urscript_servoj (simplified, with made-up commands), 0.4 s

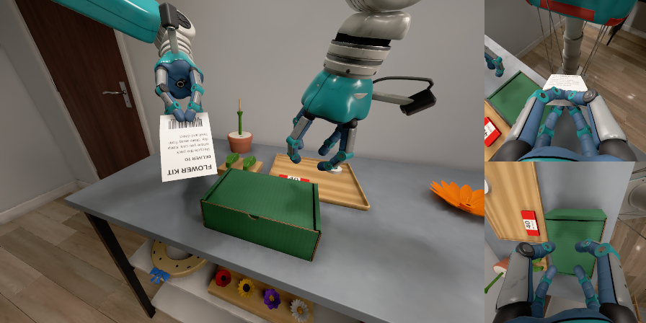R joints 88 40 -81 110 78 -75 -33, 437 -67 186, 23 10 -97, -53 85 -4, 44, tips 0 -29 123, 29 0 123, 0 29 123, -28 0 123. L joints 95 43 -101 70 154 -95 15, 419 146 243, -69 -33 -64, -72 44 54, 0, tips 0 7 121, 8 0 122, 0 -6 123, -7 0 123. Torso joints 480. Base. Head 8 27. Camera 167 13 303, 88 13 -46, 15 -99 0
right: servoj([1.5360, 0.7060, -1.4068, 1.9230, 1.3543, -1.3151, -0.5686])
right: rq_move(166)
right: set_thumb([0.000, -0.029, 0.123])
right: set_index([0.029, 0.000, 0.123])
right: set_middle([0.000, 0.029, 0.123])
right: set_ring([-0.028, 0.000, 0.123])
left: servoj([1.6560, 0.7486, -1.7620, 1.2145, 2.6934, -1.6561, 0.2660])
left: rq_move(255)
left: set_thumb([0.000, 0.007, 0.121])
left: set_index([0.008, 0.000, 0.122])
left: set_middle([0.000, -0.006, 0.123])
left: set_ring([-0.007, 0.000, 0.123])
set_torso([0.480])
set_base([0.000, 0.000, 0.0000])
set_head([0.1475, 0.4787])

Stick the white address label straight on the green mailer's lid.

right: servoj([1.5378, 0.7066, -1.4046, 1.9227, 1.3573, -1.3173, -0.5699])
right: set_middle([0.000, 0.028, 0.123])
left: servoj([1.4545, 0.7663, -1.4598, 1.3086, 2.5777, -1.2804, 0.7496])
left: set_thumb([-0.001, -0.001, 0.116])
left: set_index([-0.001, 0.004, 0.117])
left: set_middle([0.000, 0.009, 0.113])
left: set_ring([0.007, 0.000, 0.114])
set_torso([0.479])
set_base([0.000, 0.000, 0.0001])
set_head([0.1461, 0.4790])
